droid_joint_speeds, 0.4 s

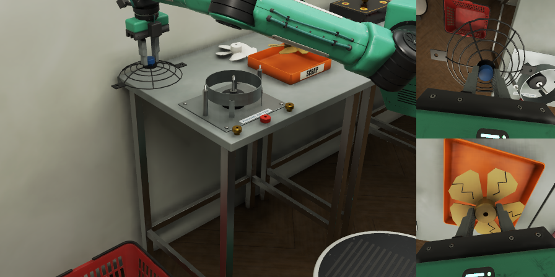R joints 99 38 -97 105 -84 87 -125, 565 -153 108, -1 0 -100, 19 -98 0, 41. L joints -59 139 50 70 119 -82 6, 701 400 188, 0 0 -100, -22 -97 1, 27. Torso joints 590. Base. Camera -287 1439 789, 52 -68 -52, -80 -60 0

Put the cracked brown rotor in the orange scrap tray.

[-0.06, 0.01, -0.03, 0.01, -0.06, -0.05, 0.00, 0.72, 0.00, 0.00, 0.00, 0.00, 0.00, 0.00, 0.00, 1.00, 0.000, 0.000, 0.000, 0.000]
